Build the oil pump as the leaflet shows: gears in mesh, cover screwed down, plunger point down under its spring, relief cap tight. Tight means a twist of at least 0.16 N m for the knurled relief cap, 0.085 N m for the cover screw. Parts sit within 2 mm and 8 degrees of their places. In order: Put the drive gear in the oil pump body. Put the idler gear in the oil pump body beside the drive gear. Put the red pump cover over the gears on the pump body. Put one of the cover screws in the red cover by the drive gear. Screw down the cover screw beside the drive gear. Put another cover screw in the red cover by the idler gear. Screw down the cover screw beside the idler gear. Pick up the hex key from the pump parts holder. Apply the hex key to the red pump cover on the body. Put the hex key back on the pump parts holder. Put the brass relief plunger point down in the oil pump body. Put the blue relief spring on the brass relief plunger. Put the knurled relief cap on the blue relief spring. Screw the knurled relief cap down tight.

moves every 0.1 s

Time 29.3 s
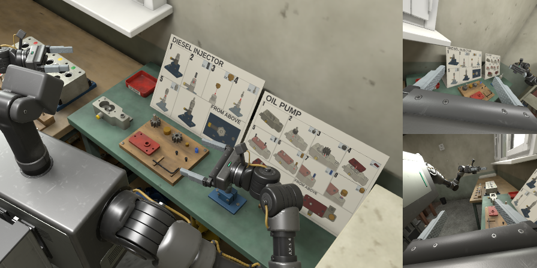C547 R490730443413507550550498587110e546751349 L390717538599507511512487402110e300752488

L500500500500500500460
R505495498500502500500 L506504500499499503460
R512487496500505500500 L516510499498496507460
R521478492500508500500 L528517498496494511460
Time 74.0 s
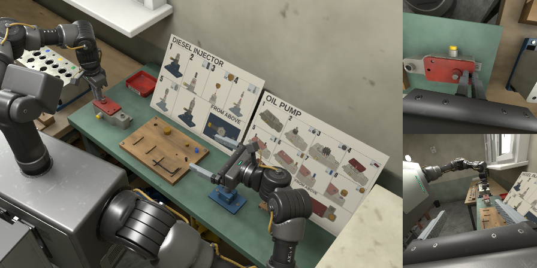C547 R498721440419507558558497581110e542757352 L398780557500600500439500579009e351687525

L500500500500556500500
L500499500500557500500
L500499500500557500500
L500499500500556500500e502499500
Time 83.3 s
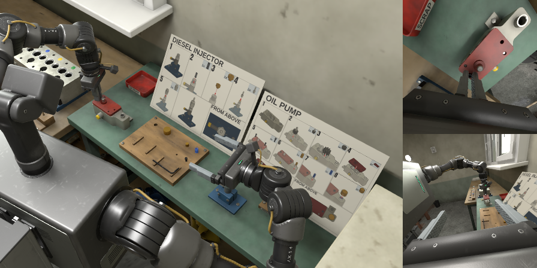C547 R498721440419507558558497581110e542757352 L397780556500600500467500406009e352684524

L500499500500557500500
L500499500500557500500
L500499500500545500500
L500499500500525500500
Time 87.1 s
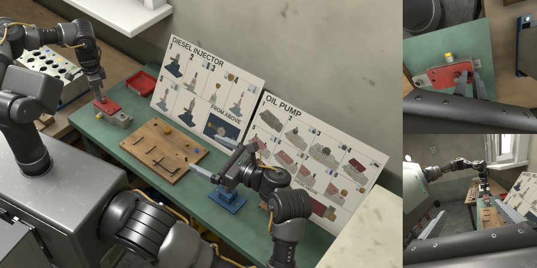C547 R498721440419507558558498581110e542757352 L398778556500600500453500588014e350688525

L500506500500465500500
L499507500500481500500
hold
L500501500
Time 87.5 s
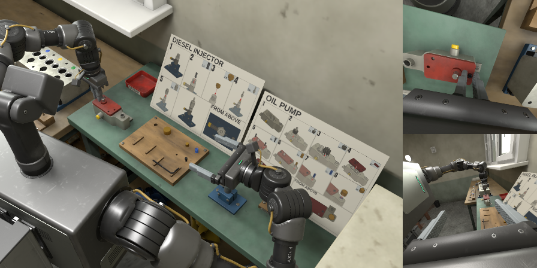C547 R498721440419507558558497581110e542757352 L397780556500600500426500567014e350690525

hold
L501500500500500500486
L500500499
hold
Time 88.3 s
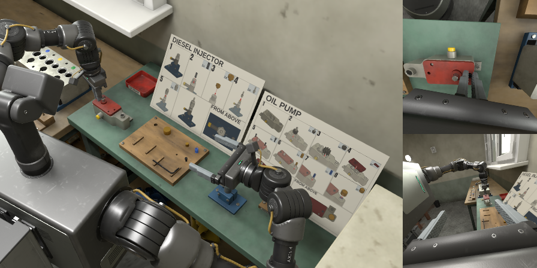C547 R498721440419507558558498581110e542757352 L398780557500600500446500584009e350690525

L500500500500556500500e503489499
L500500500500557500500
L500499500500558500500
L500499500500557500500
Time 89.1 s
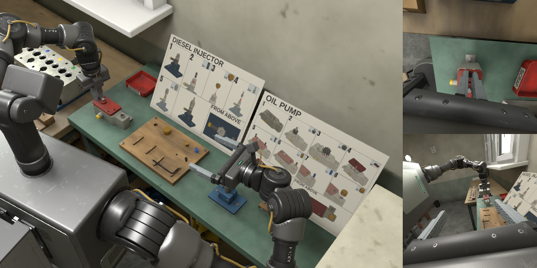C547 R498721440419507558558498581110e542757352 L398780556500600500582500557009e352684524

L500499500500556500500e498501500
L500499500500557500500
L500499500500557500500e498501500
L500499500501557500500
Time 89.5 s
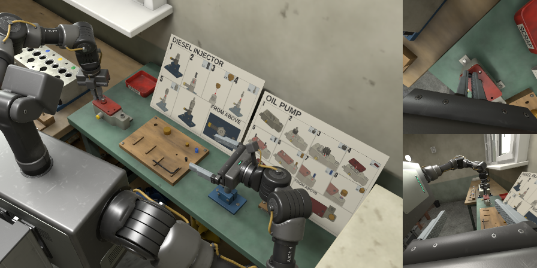C547 R498721440419507558558497581110e542757352 L398780556500600500599500483009e352684524

L500499500500556500500e498501500
L500499500500557500500
L500499500500557500500e498502500
L500499500500557500500
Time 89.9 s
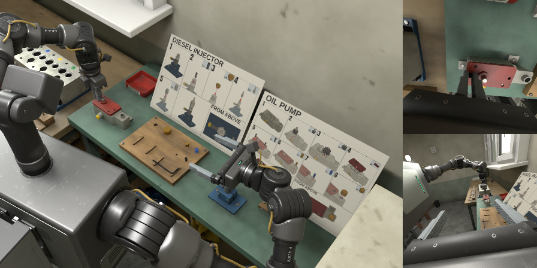C547 R498721440419507558558498581110e542757352 L397780556500600500559500419009e352684524

L500499500500557500500e497502500
L500499500500557500500
L500499500500557500500e500503501
L501499500500557500500
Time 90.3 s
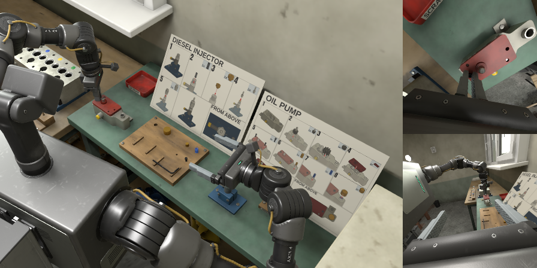C547 R498721440419507558558497581110e542757352 L397780556500600500495500400009e352684524

L501499500500556500500e498501500
L501499500500557500500
L500499500500557500500
L500499500500546500500
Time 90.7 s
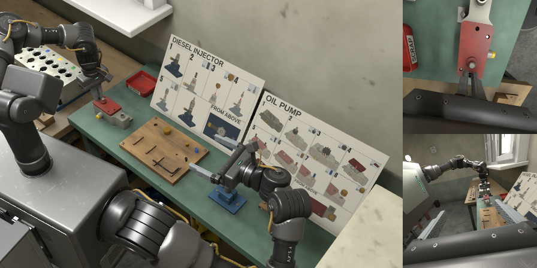C547 R498721440419507558558498581110e542757352 L397780557500600500422500438009e353683524

L500499500500525500500
L500499500500508500500
hold
hold
L500499500500500500510
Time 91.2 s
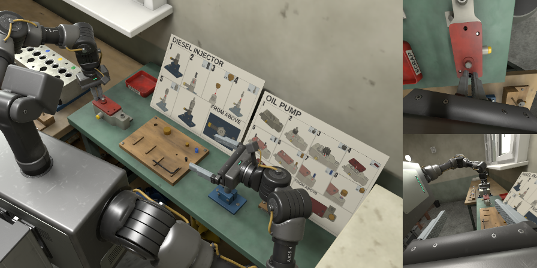C547 R498721440419507558558497581110e542757352 L397780557500600500414500449009e353682524

L500499500500500500505
hold
hold
L500499499500499500500
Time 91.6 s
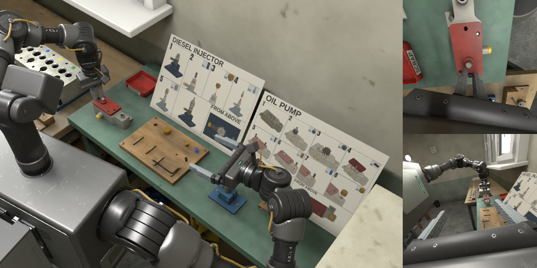C547 R498721440419507558558497581110e542757352 L398780557500600500414500449014e353682524

L500496499500494500500
L500493500500486500500
L500494500500469500500
L500497500500453500500
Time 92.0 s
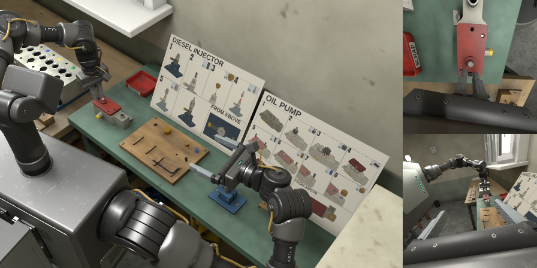C547 R498721440419507558558497581110e542757352 L398778556500600500426500433014e353682524

L499500500500443500500
L499501500500441500500
L500500500500441500500
L500500499500441500500
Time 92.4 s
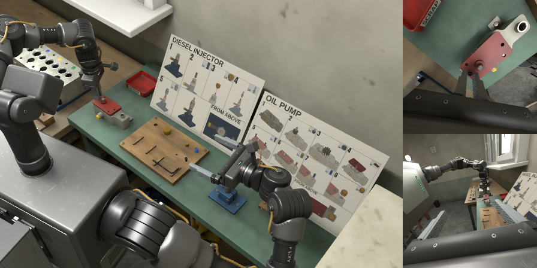C547 R498721440419507558558498581110e542757352 L398778557500600500484500401014e351686525

L500500500500441500500e499506501
L500500500500441500500e499501500
L500499500500441500500
L500500499500441500500e500501500
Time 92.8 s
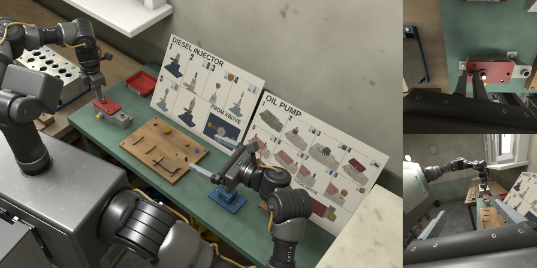C547 R498721440419507558558498581110e542757352 L398778556500600500567500426014e350688525

L500500500500441500500e500499500
L500500500501441500500e502497500
L500500500500440500500
L500500500500440500500e501500500
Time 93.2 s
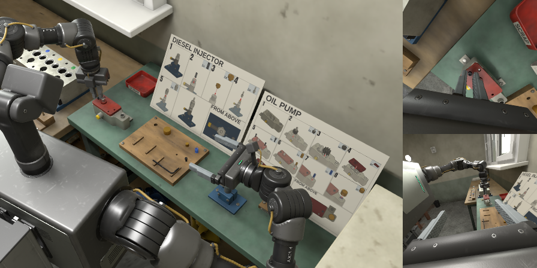C547 R498721440419507558558497581110e542757352 L398778556500600500600500497014e350688525

L500500500500441500500
L500500500500441500500e500494499
L500500500500441500500
L500499500500441500500e502499500
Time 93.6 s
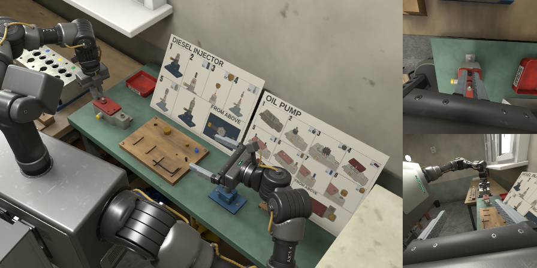C547 R498721440419507558558498581110e542757352 L398778557500600500572500570014e350688525

L500500499500441500500e499500500
L499500500500441500500e501498500
L500500500500441500500e500500500
L500499500500441500500e499501500
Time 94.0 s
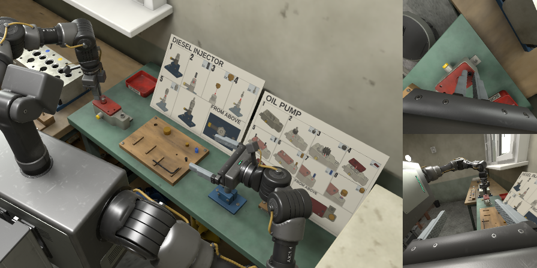C547 R498721440419507558558497581110e542757352 L398778556500600500500500600014e350688525

L500500500500441500500e500501500
L500500500500443500500
L500504500500457500500
L499507500500473500500e499507501
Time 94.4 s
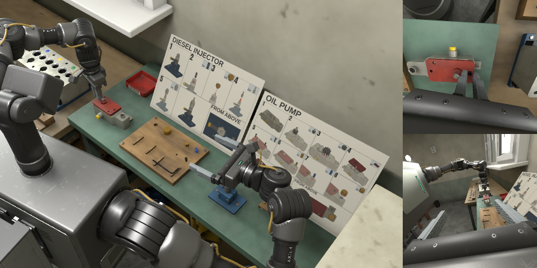C547 R498721440419507558558497581110e542757352 L398778557500600500433500575014e350689525

L500507500500488500500e499502500
hold
hold
hold
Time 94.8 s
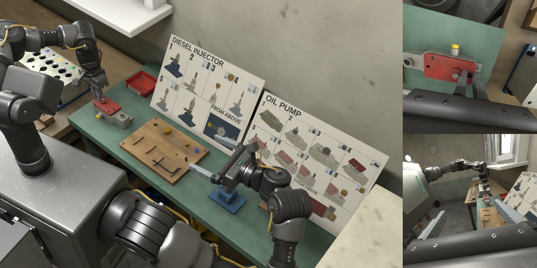C547 R498721440419507558558498581110e542757352 L398780557500600500426500567014e350690525

L499500500500500500486
hold
hold
hold
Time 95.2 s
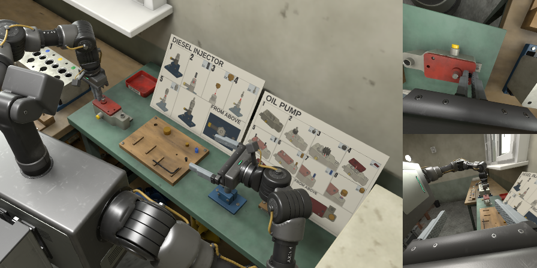C547 R498721440419507558558497581110e542757352 L398780557500600500426500567009e350690525

L500500500500504500500
L500500500500522500500
L500500500500541500500
L500500500500554500500
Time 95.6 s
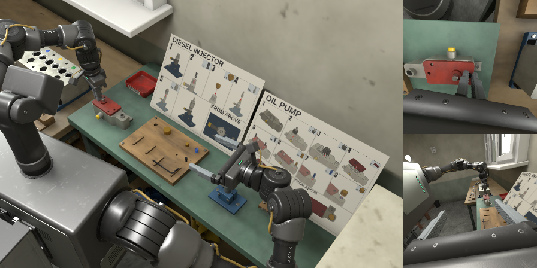C547 R498721440419507558558497581110e542757352 L398780557500600500446500584009e350689525

L500500500500556500500e504489499
L500500500500557500500
L500500500500557500500
L500500500500557500500
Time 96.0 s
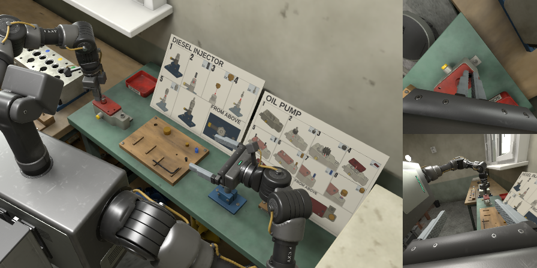C547 R498721440419507558558497581110e542757352 L398780556500600500520500598009e352685525

L500500500500557500500e501495499
L500500500501557500500e500499500
L500499500501557500500
L500499500500557500500e499500500
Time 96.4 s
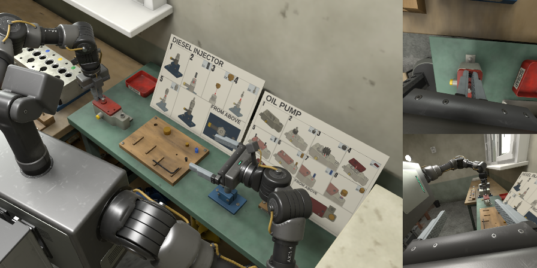C547 R498721440419507558558497581110e542757352 L398780556500600500577500564008e352684524

L500499500500557500500
L500499500500557500500e498502500
L500499500501557500500
L500499500500557500500e498501500
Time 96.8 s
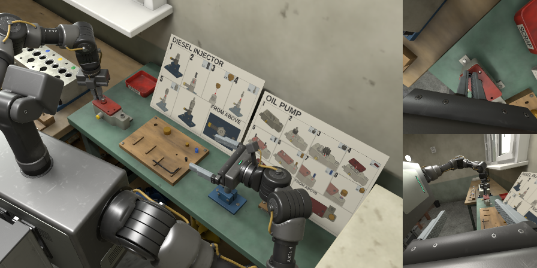C547 R498721440419507558558498581110e542757352 L398780556500600500599500483008e352684524

L500499500500557500500
L500499500500557500500e498501500
L500499500500557500500e499501500
L500499500500557500500e497502500
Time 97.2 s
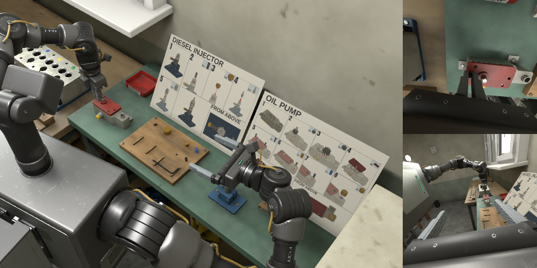C547 R498721440419507558558498581110e542757352 L398780556500600500559500419008e352684524

L500499500500557500500
L500499500500557500500e499500500
L500499500500557500500
L500499500500557500500e497501500
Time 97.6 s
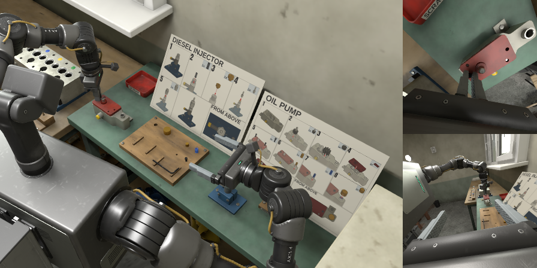C547 R498721440419507558558497581110e542757352 L397780556500600500486500401008e352684524

L500499500500557500500
L500499500500556500500
L500499500500554500500
L500499500500536500500
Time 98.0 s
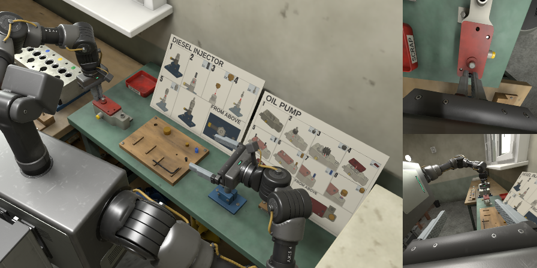C547 R498721440419507558558498581110e542757352 L397780557500600500428500431009e353682524

L500499500500516500500
hold
hold
L500499499500500500510
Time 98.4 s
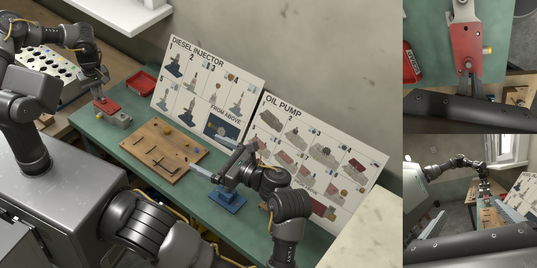C547 R498721440419507558558498581110e542757352 L397780557500600500414500449009e354681524

L500499500500500500505
hold
hold
L500500499
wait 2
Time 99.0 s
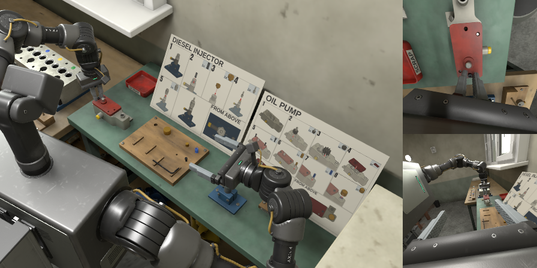C547 R498721440419507558558497581110e542757352 L398780556500600500414500449014e354681524

hold
L500490500500494500500
L502481498500485500508
L514477489500470500500
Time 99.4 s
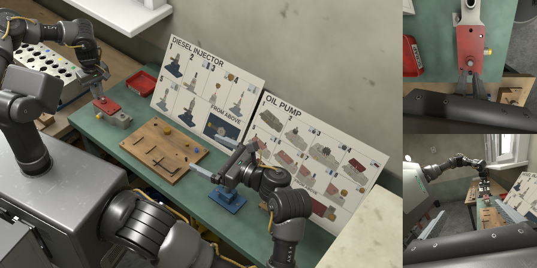C547 R498721440419507558558497581110e542757352 L398775556500600500422500438014e353680524

L527483477500457500500
L541490467500451500500
L549496461500452500500
L552499457500454500500
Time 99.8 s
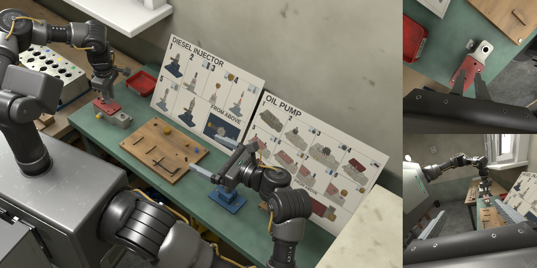C547 R498721440419507558558498581110e542757352 L414772543500600500473500404022e359680524

L553500456500455500500e541501496
L552500456500455500500e544501494
L552500458500456500500e548496490
L552500457499456500500e548499488
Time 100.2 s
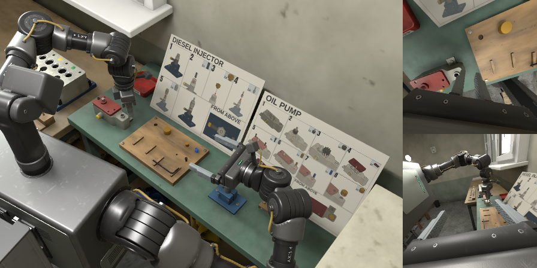C547 R498721440419507558558497581110e542757352 L432772528500600501526501403022e376681521

L553500457500456499500e552496483
L553500457500455499500e551500481
L553500457500456500500e552500477
L553500457499456500500e552504474
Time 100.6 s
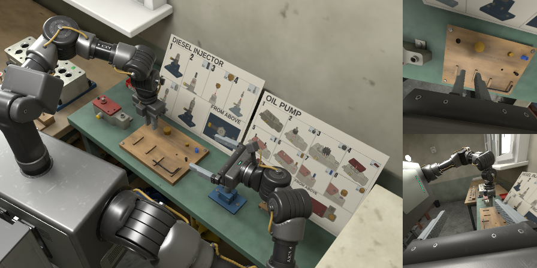C547 R498721440419507558558497581110e542757352 L455772509499600500580501440022e396680514

L552500457500456500500e551500469
L552501458500455499500e550503466
L551503459501455499500e549511464
L544512464500461500500e542519467
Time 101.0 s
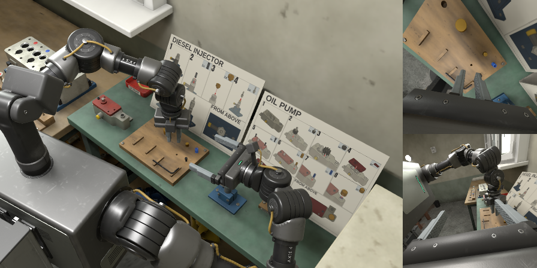C547 R498721440419507558558497581110e542757352 L476773493500600500600500496022e416682501

L535521471500470500500e534525472
L520526483500483500500e521523482
L509524493
L501515499500499499500
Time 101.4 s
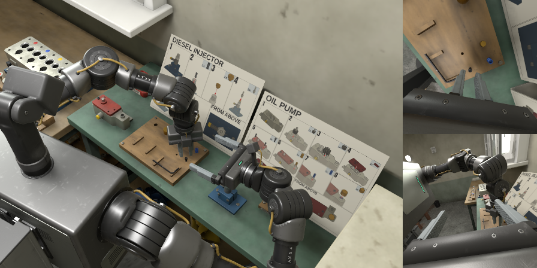C547 R498721440419507558558498581110e542757352 L483782487499600500599501517022e426691492

hold
hold
hold
hold
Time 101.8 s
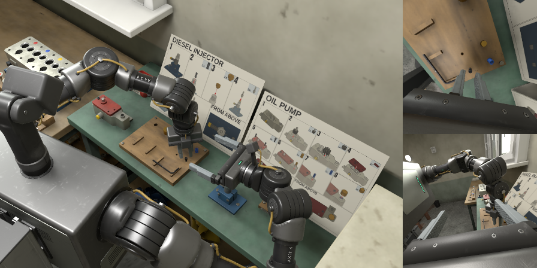C547 R498721440419507558558497581110e542757352 L483782487500600500599500517022e426692493

L500506501
L500512501
L500514500
L500511499
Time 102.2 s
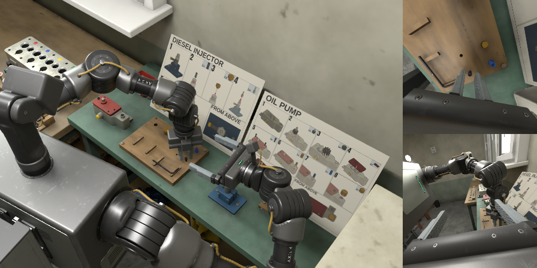C547 R498721440419507558558498581110e542757352 L483786487500600500599500517022e426694492

L500507499
hold
hold
L500499500500500500478
hold
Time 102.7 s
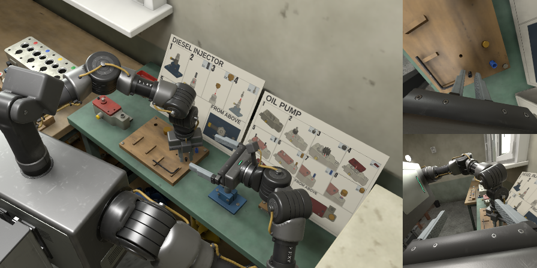C547 R498721440419507558558497581110e542757352 L483788487500600500599500517022e427696492

hold
hold
hold
hold
L499489500500497500500
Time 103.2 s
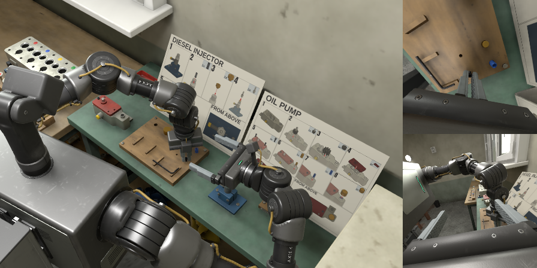C547 R498721440419507558558497581110e542757352 L483787487500600500599500517008e427696492

L499476501500491500500
L498460502500475500500e495470502
L494453504500458500500e492459502
L482457514500447500500e481460512
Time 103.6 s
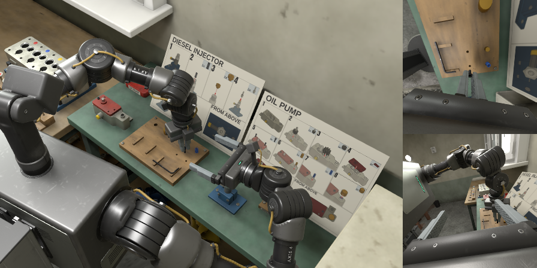C547 R498721440419507558558497581110e542757352 L482772488500600501584499554008e424685493

L469470524500444500500e468469523
L456484535499445500500e459480532
L450493540499448500500e454487534
L447499542499450500500e450496535
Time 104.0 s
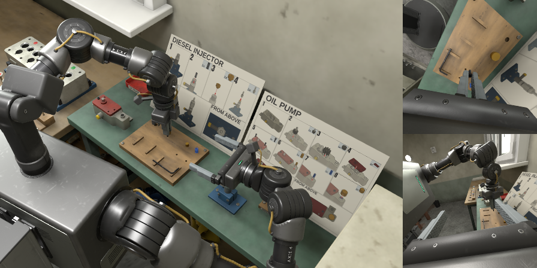C547 R498721440419507558558497581110e542757352 L465766501500600500527499596008e410676504

L448500541499451500500e451497530
L448500541500452501500e450497526
L448499541500452501500e450499523
L448500541500452500500e450504521
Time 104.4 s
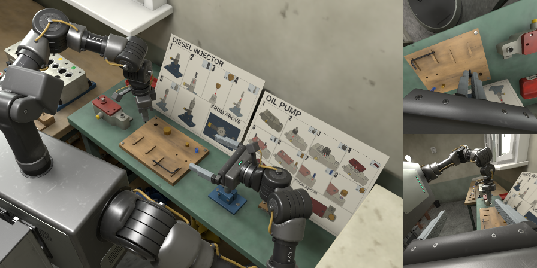C547 R498721440419507558558497581110e542757352 L445766517500600500463500593008e390675515

L448500541500452500500e448507519
L448500541500452500500e451506515
L449501540500453500500e456498509
L453503537500455500500e461499506
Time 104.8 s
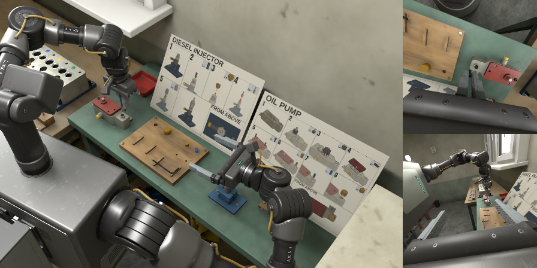C547 R498721440419507558558498581110e542757352 L425766533500600500415500552008e371677522

L460506532500460500500e467504505
L472511523500473500500
L484515513500487500500
R500500500 L493512505
